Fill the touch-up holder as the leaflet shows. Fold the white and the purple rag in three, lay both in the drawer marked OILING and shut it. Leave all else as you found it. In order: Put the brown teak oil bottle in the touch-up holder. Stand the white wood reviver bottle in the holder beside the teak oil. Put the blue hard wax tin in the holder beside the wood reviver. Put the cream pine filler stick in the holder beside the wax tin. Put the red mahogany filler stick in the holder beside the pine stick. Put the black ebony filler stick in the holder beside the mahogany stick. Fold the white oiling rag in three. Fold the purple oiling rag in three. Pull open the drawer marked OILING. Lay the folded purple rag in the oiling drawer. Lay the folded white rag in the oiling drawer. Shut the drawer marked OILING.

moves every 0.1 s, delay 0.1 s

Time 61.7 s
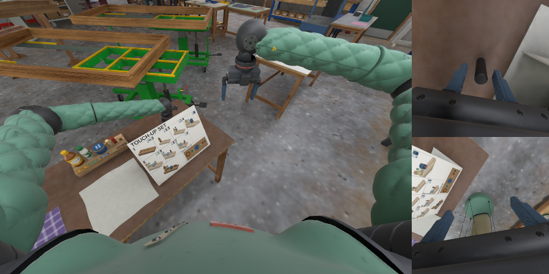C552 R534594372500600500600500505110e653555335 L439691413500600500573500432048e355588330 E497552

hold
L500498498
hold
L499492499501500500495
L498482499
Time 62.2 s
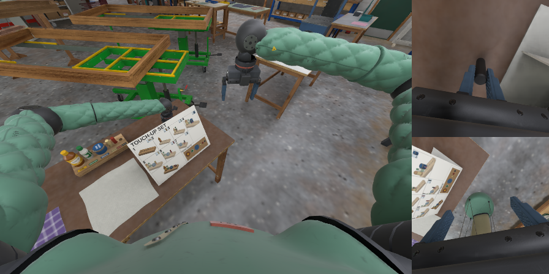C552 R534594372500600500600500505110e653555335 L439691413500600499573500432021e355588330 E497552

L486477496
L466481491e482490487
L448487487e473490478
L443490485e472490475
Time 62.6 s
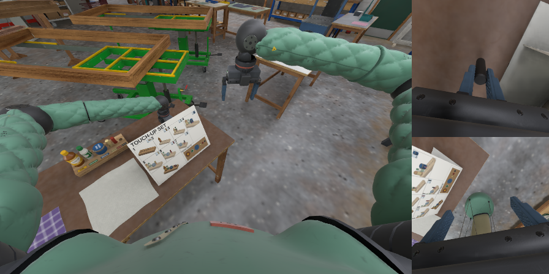C552 R533594372500600500600500505110e652555335 L432685412499600500573501432021e349584326 E497552

L441491485
L442490486
L444491486499500500500
L445492486e480493475
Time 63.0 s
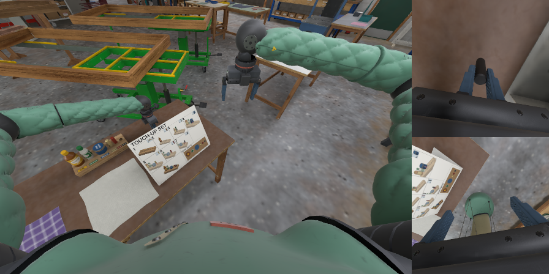C552 R534594372500600500600500505110e653555335 L409681407500600501573500432021e335579313 E497552

L444492486e481491475
L444491486e482492475
L444490486e484494476
L445490486e485495475
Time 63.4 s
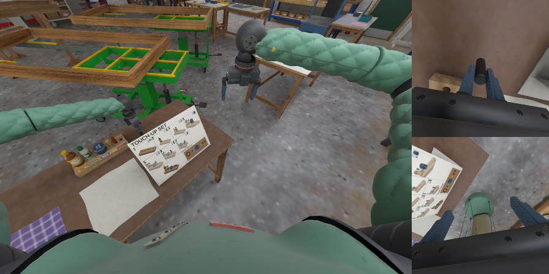C552 R534594373500600500600500505110e653555335 L388679402500600500573500432021e325575299 E497552

L445490487e487494477
L446491486e489493480
L455496488
L468505491
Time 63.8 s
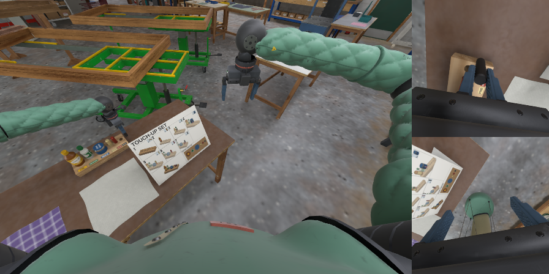C552 R534594373500600500600500505110e654555335 L362675396500600500573500432021e318571287 E497552

L484509495
hold
hold
hold
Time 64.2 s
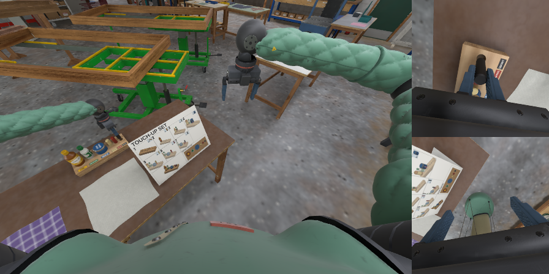C552 R534594373500600500600500505110e654555335 L353678394500600500573500432021e316571283 E497552

L501498499
L501501499
L502506499
L502510499
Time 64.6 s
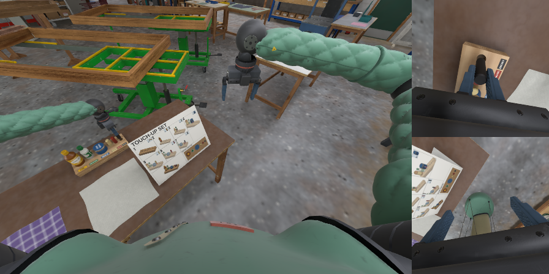C552 R534594373500600500600500505110e654555335 L353678394500600500573500432021e316571283 E497552

L502512499
L501514499
L501515499
L501513499
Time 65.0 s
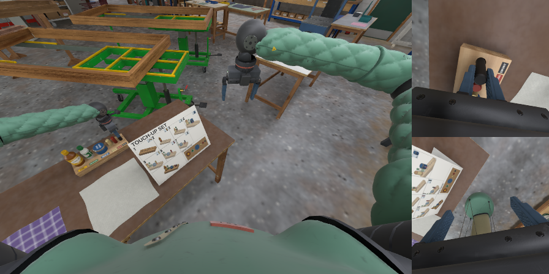C552 R534594373500600500600500505110e654555335 L353684394500600499573500432021e317573285 E497552

hold
hold
hold
hold
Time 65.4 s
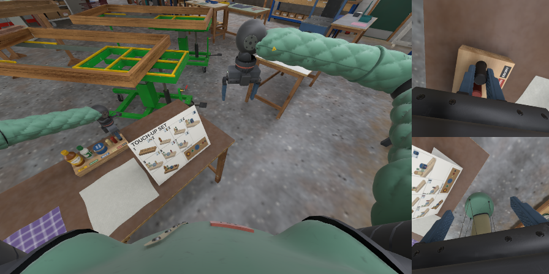C552 R534594373500600500600500505110e654555335 L353687394500600500573500432021e318575286 E497552

hold
hold
L502497499
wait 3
L501498499500500500519
hold
hold
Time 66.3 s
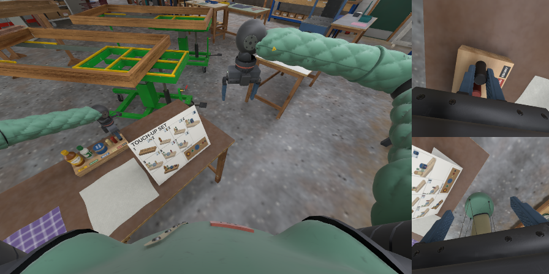C552 R534594373500600500600500505110e654555335 L354687394500600500573500432021e318575286 E497552

hold
hold
hold
R506502497500502500460 L501492499
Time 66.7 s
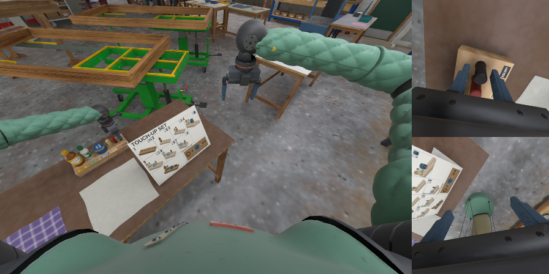C552 R534594373500600500600500505110e654555335 L354687394500600500573500432040e318575286 E497552

R515507495500506500460 L501482499
R528514492500511500460 L504470497501499500510
R541521489500515500461 L509462492500496500500e497488497
R549525486500518500500 L517458485500490500500e496486495
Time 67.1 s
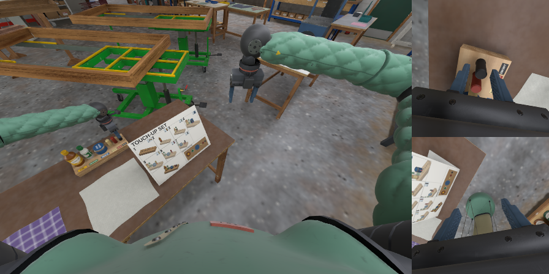C552 R539597371500600500600500497070e659557330 L354682394500600500573500432040e317573283 E497552

R550527486501520501500 L525461479500485500500
R550528486501520500500 L530465474500482500500
R550528486500520500500 L531467473500481500500
R549527487500520500500 L531467474500480500500
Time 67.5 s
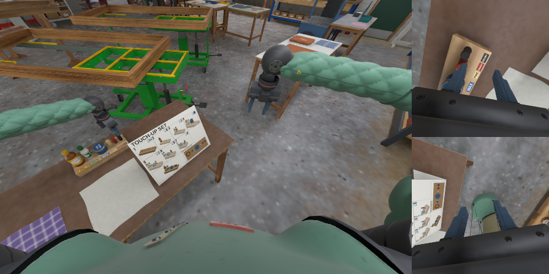C552 R559609367500600500595500470050e673561312 L362666387500600500585500447050e313567277 E497552

R548527488500520500500 L531468474499480500500
R543524489500517500500 L532467473499481500500
R533518491500513500500 L532467473500481499500
R521510494500508500500 L531467473500481499500
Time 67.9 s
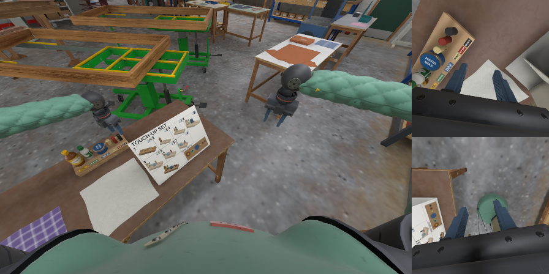C552 R578620362500600500583500445050e684563292 L375653376499600500596501473050e311564272 E497552

R510504496500504500500 L531466473500481500500e499493499
Re499498504 L531467474499481500500e500492501
L531467473499480499500e500492502
R499498500 L531467473499480499500
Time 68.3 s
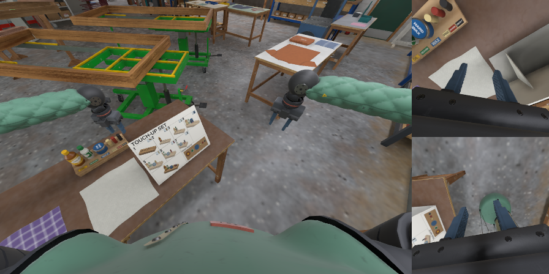C552 R584623361499600500579500438050e686562287 L388639366499600501600501500050e309561269 E497552

L530467473500481500500
L527471476500484500500
L521476481500487500500
L513485488500492500500
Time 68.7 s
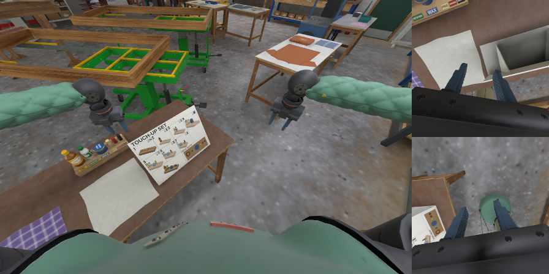C552 R583623361500600500579500439050e686562287 L400626355500600500596500527050e309558268 E497552

L506493494499496500500
hold
hold
hold
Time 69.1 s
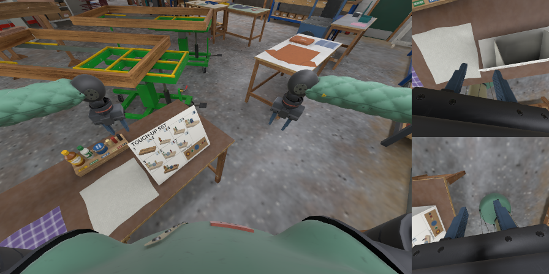C552 R583623361500600500579500439050e686562287 L404623352499600500594501534050e309558269 E497552

hold
L500499498
R501497497 L499499498
hold
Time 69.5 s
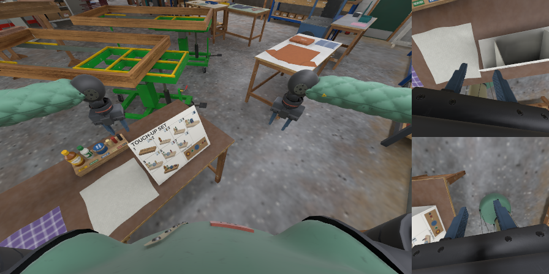C552 R583623361500600500579500439050e686562287 L404623352500600500594500534050e309558269 E497552

hold
hold
B499501501
B494504507
L500499498 B486509518
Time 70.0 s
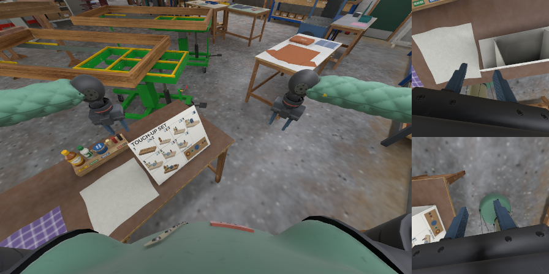C552 R583623360500600500579500439050e686562286 L403623352500600500594501534050e309558269 E497552

B476514529
L495498494501500499500 B467518539
B459523549
B452527558
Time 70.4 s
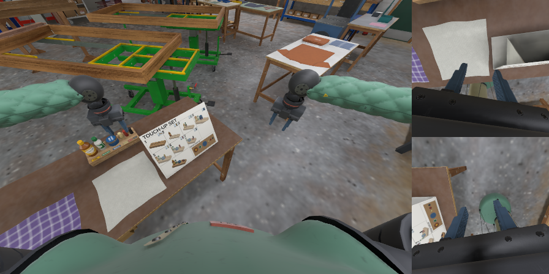C552 R582623359499600500579500439050e685561284 L402623350500600499594501534050e307557264 E497552

B446530564
B441532570
B440532572
B438533575
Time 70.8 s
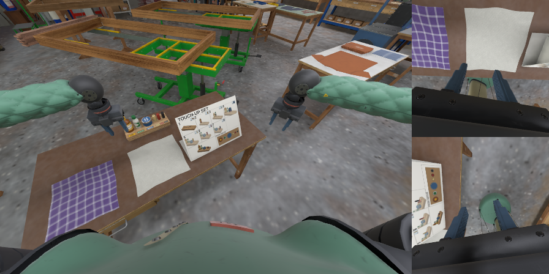C552 R584623359500600500579500439050e687561285 L403623351500600500594500534050e309558267 E497552

L503499500 B435534578
B439533573
B441532571
B446530566
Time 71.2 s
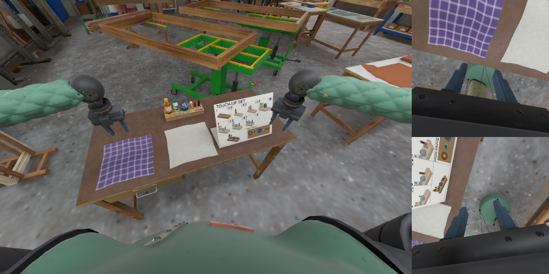C552 R584623360500600500579500439050e687562286 L403623351500600500594500534050e309558267 E497552

B451527560
B457524552
B465519542
B473515533
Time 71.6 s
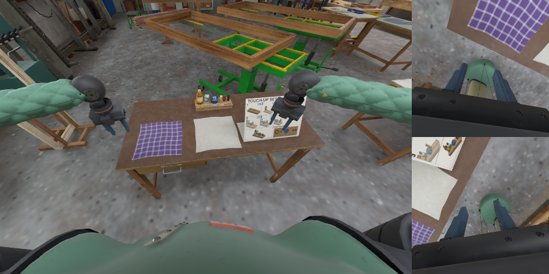C552 R585623361500600500579500439050e688562287 L404623353500600500594500534050e311558270 E497552

B482510522
B491505511
hold
hold
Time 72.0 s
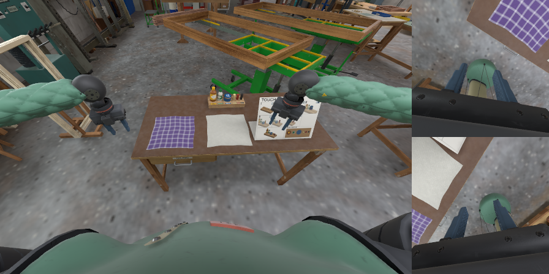C552 R584623362500600500579500439050e687562288 L404623353500600500594500534050e310558271 E497552

hold
hold
hold
hold
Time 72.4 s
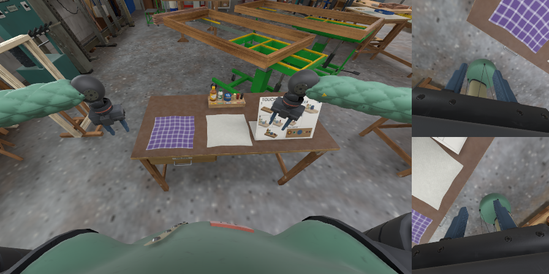C552 R583623360499600500579500439050e686562286 L403623352500600500594500534050e308558267 E497552

hold
hold
hold
hold
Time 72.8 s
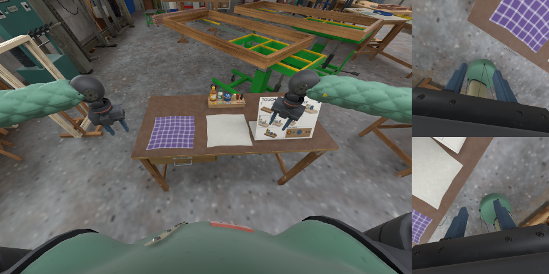C552 R584623361500600500579500439050e686562287 L403623352500600500594500534050e309558269 E497552

R500503505501502499507 L509502505500497500507
R499507511501504498500 L518507512500494500500
R498511518501506498500 L530513522500490500500
R498514523501508498500 L537517530500488500500
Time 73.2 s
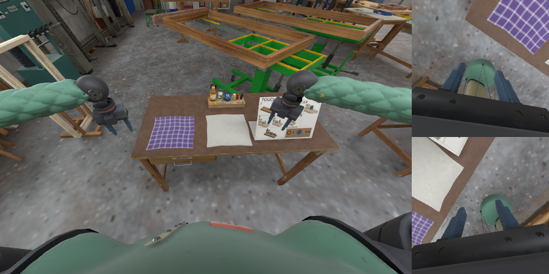C552 R583624362501600501578500437057e685563289 L406624354500600500593500537057e310559274 E497552

R498517527502509497500 L542518533500486500500
R497519529502510496500 L543519532501486500500e530512558
R497519530502510496500 L544518532501486500500e533512557
R497518529503510496500 L542518531501486500500e534513553
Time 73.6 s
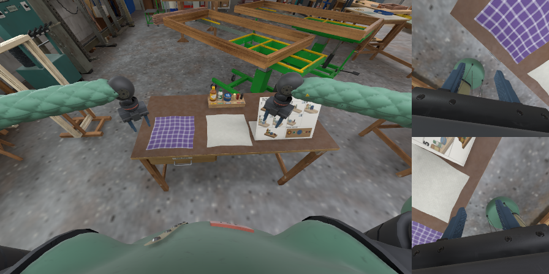C552 R582632374505600502568498427057e681566297 L423633368500600499583500555057e320564295 E497552

R496519530503511496500 L543518531501485500500e537515552
R496519530503511496500 L542518531501486500500
R496519531502510496500 L542518532501486500500
R496519531502510496500 L542519533501486500500
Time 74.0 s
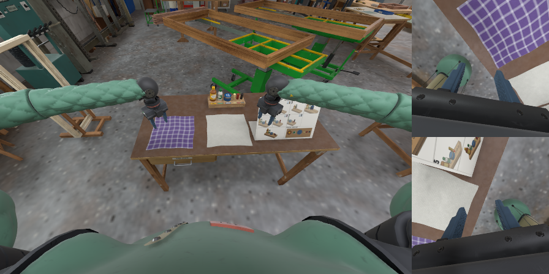C552 R581640387511599504556497417057e674571308 L441641381500600500570501571057e334569315 E497552

R496518531503510496500e477510530 L541519533500486500500e544516541
R496519531503511496500e475510530 L542519533500486499500e545516539
R496518531503511496500 L542518532501486499500e547517536
R495519531502511496500 L542518532501485500500e549519534
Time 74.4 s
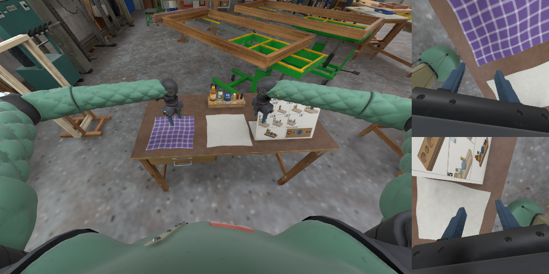C552 R580649400518598504543496410057e666574317 L459649395500600499554501584057e351575331 E497552

R495519530502510495500 L542518532501485500500e551518532
R495519530503510495500 L542519533501486500500e553518530
R496518530503510496500 L541519533501486500500e552518526
R496519531503511496500 L542519533501486500500e556518525
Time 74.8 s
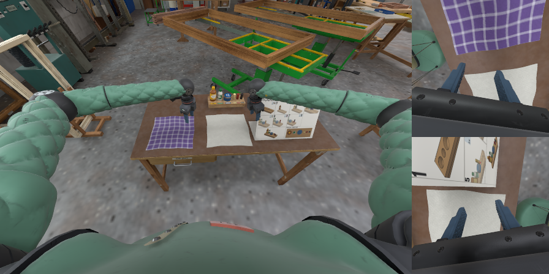C552 R578658413524597503529496404057e657579327 L476658408499600499536501593057e370582343 E497552

R496519531502511496500 L542518533501486500500e558518523
R495518530503510496500 L542518533501486500500e561518521
R495516527503509496500 L541519533501485500500e562517518
R496513523502508497500 L539517531501486500500e562515515
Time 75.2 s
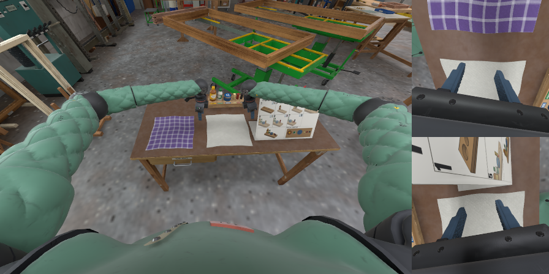C552 R577667426530595502513498401057e646583335 L494666422499600499516501599057e391588352 E497552

R497511519502507497500 L532514525501489499500e554513511
R498508514502505498500 L523509517501492499500
R497503507501503499500 L510504509
R498499502 L502499502501499500500
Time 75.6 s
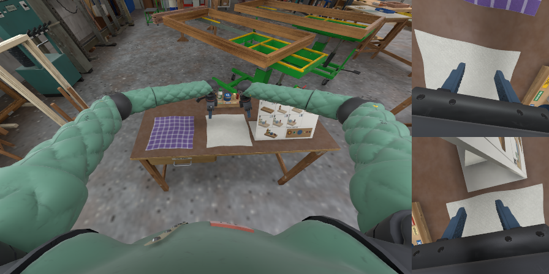C552 R575673434534594501503500400057e637587340 L508673433500600499499501600057e409592356 E497552

hold
L499498499501500500500
L499499499
hold
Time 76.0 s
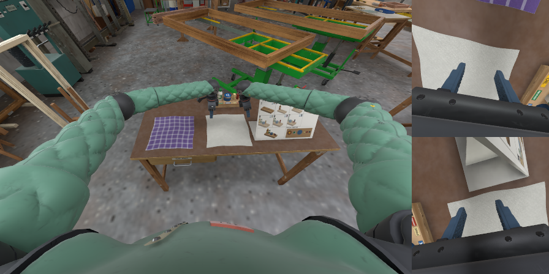C552 R575673435534594501502500400057e637587341 L509674434500600500498500600057e411592356 E497552

hold
hold
R498498498 L498498499
R497498499 L497497499
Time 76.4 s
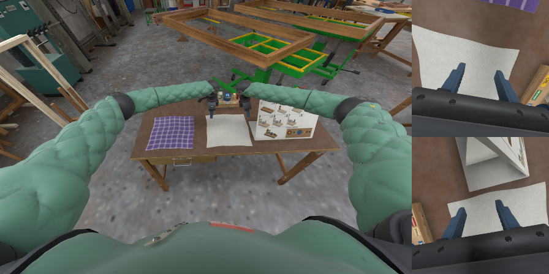C552 R575673435534594500502500400057e636587341 L509674434500600500498500600057e411592356 E497552

R497498499
L498498499
hold
hold
R500506500 L499507500
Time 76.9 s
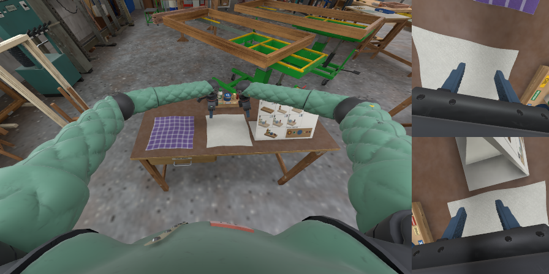C552 R575673436534594501502500400057e636587341 L509674434500600500498500600057e411592356 E497552

R499514502 L499517502
R499525504 L498527503
R500531506 L498531504
R500536506 L498534504e524519498
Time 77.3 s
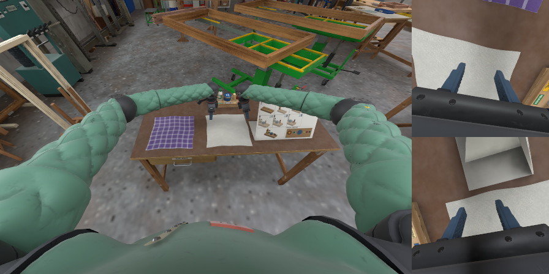C552 R575679437534594500502500400057e634590342 L509680436500600500498500600057e413596356 E497552

R499536506 L498534505e526518498
R500534506 L498534504e527519497
R499532505 L499531503
R500525502 L498525502
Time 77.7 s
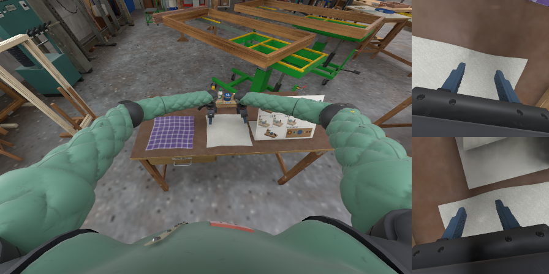C552 R575694440534594500502499400057e628597343 L508695438500600500498500600057e418602354 E497552

R499517500501500500491 L499519500500500500490
R500508497 L499509497
R499502494500500499481 L499503494501500500481
R500502493 L499502493
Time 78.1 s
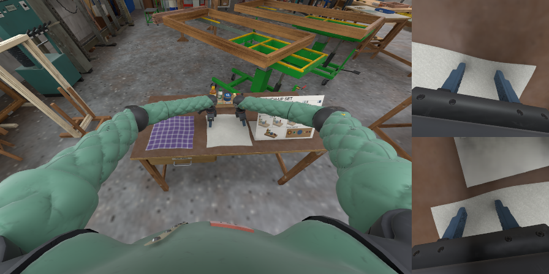C552 R575702441534594501502500400048e625601344 L508703438500600500498500600049e422606353 E497552

R499502494500500500490 L499502493500500500490
R500502493 L499502493
R500502493500500500490 L499502493499500500490
R500502492 L500502492
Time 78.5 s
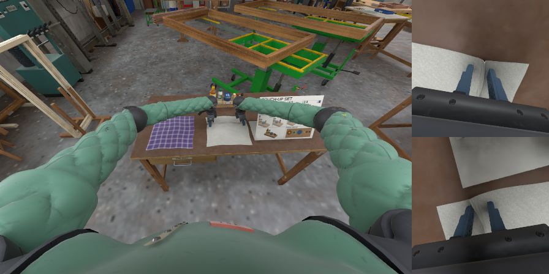C552 R575702439534594501502500400028e626601344 L508703437499600501498499600028e420607353 E497552

R500502492500499500491 L500502492500500499491
R500502491 L499502491
R501502492500500500495 L499502491500500500495
R501502492 L499502491499500500495
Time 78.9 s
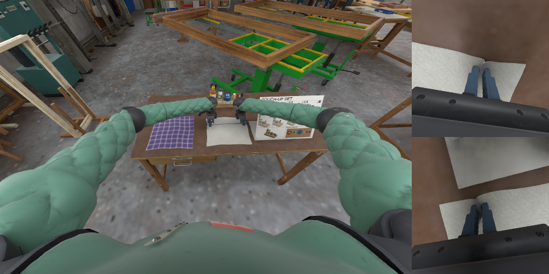C552 R575702437534594501503500400009e628600343 L508703435500600500498500600010e418607353 E497552

R501502492 L499502492e508503500
R500502493
L499502496500500500500
hold
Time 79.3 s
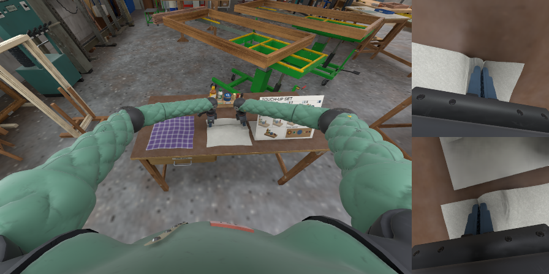C552 R575702435534594502502501400003e630600342 L508703433500600500498500600002e417607353 E497552

hold
hold
R500494493501499500500 L499494493501500500500
R500484488503499500500 L499484488504500500500
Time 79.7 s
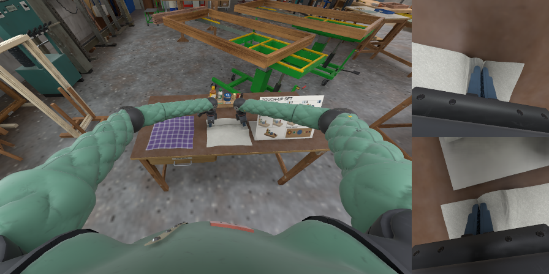C552 R575702435534594502502501400003e630600342 L509703432500600500498500600002e417607353 E497552

R500473484506498500500 L499474484506500500500
R500468480507498500500 L499469480507500500500e483488501
R500472472508497500500 L499472473509500500500e480489499
R500478466510496500500 L499478467511500500500e479493497
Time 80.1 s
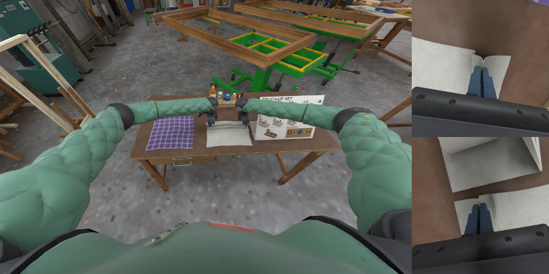C552 R575692427534594510505509401003e638596336 L508693425500600509498491600002e408603352 E497552

R500487462511496500500 L500487461512500500500e480500494
R500493460511496500500 L501492460512500500500
R500500461511496501500 L501500461511500500500e486522486
R500505462511496501500 L500505462511500500500e488540478
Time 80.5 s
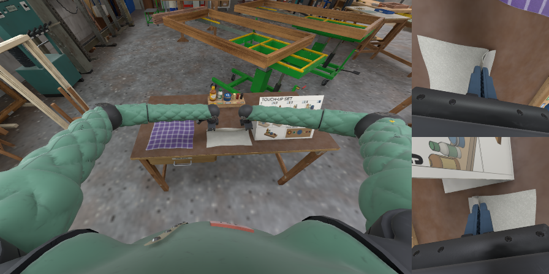C552 R576688412532591527511525404003e651593327 L509688410500596526498474596002e397600350 E497552

R500510466511496501500 L500511465511500500500e492548474
R500513468510497501500 L499514469511500501500e495551470
R500516470510497502500 L500517470511500501500e498555466
R500516472509497502500 L500517472510500500500e499554464
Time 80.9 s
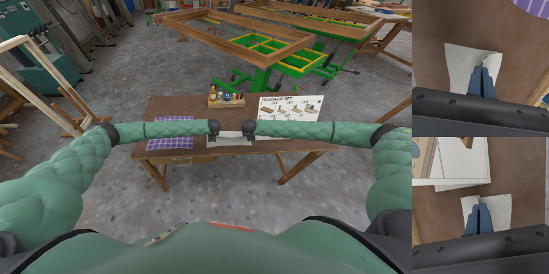C552 R576693399529586542515539409003e660595317 L509693397499591541499459591002e390618340 E497552

R500515474508497502500 L499516474509500500500e500547466
R499511479507497501512 L499512480508499500512e502535472
R499507488 L499507488505500500500e503519485
L499503495
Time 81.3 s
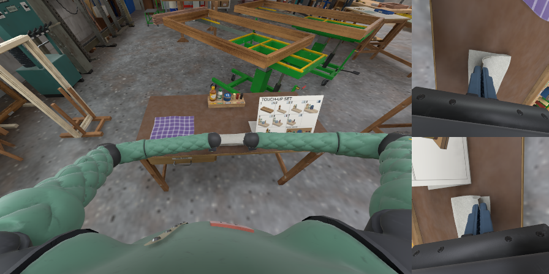C552 R576699390525581552518549415003e664598311 L509699388499586551498449586002e389636326 E497552

hold
hold
hold
R499498498501500500500
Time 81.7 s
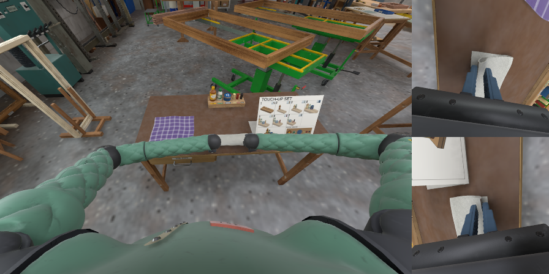C552 R576699390525581552518549415015e664599310 L509700388499585552498448585014e389638324 E497552

hold
R499498498 L499498497
R500498495500500502500 L500499492e504511491
R500499490500500505500 L500499485e504521482
